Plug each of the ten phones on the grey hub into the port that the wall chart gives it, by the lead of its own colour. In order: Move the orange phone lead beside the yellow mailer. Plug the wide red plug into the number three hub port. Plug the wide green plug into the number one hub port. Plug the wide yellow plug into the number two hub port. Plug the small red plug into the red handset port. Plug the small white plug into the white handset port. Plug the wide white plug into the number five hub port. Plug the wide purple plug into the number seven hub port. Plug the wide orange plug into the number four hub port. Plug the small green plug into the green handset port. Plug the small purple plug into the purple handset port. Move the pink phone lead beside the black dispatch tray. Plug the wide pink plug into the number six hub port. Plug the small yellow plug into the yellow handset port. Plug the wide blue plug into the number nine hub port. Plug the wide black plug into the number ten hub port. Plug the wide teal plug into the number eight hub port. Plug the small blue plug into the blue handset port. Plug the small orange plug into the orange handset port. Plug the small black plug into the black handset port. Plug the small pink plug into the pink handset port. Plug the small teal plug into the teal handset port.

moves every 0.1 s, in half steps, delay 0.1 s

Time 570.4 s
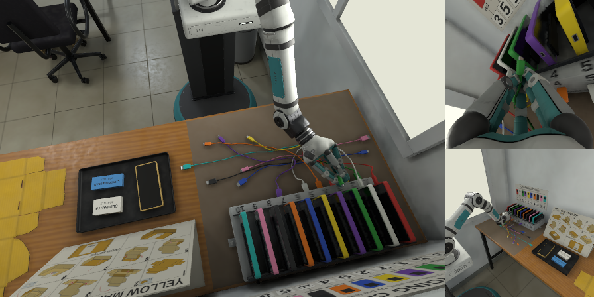C567 R588669298561515422505597522001t500494649i516495654m508504651r498511651l490501651e519578399

R490494517502500500500t500515492i474508484m485485489r510479488l523503488
R480490534504502501500m485486489r510479488
R472486546515504501500t500512494i480507490m488491493r506484492l517501492
R469486551527508500500t500511494i481507490l516501492
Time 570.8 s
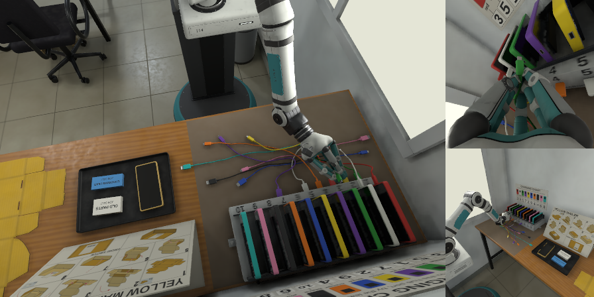C567 R585668302561517422504597525000t500494649i513494652m506502650r499509651l492501651e518572403

R469486549533512498500t500513493i480508489m488490492r507483491l518502491
R470490545534514498500t500514492i477509487m487489491r508481490l520502490
R467492541534516496500t500515491i476509486m486487490r509480488l522503488
R467492541532518494500t500516491i474510485m485486489r510478488l524504488
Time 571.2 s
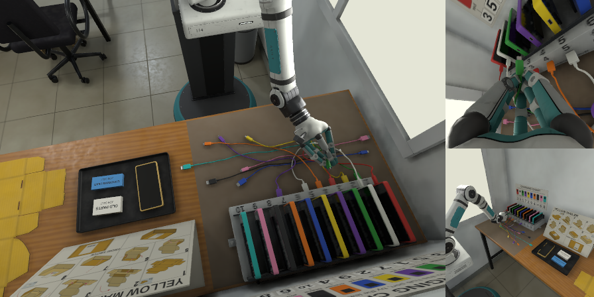C567 R578667313554535423510588547000t500494649i514494652m506502650r499509651l491501651e514559411

R467492541532518494500t500517490i474510484m484485488r511478487l524504487
R467494541532518494500
R464494540531520492500
R464496538529520493500t500515492i476509486m485487490r509480489l521503489
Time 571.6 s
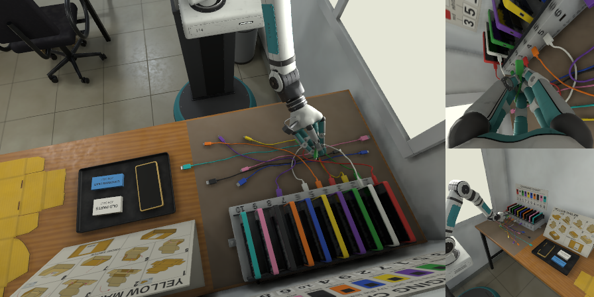C567 R572666320547548426520576562000t500494649i513494652m507502650r499509651l492501650e511553417

R465498535529520493500t500514492i478509487m486489491r508481490l519502490
R465500535529522493500t500513493i479508488m487490492r507483491l518502491
R465502533529522493500t500514493i478509488m487489492r507481491l519502491
R465504533529522491500t500515491i476509486m486488490r509480489l521503489
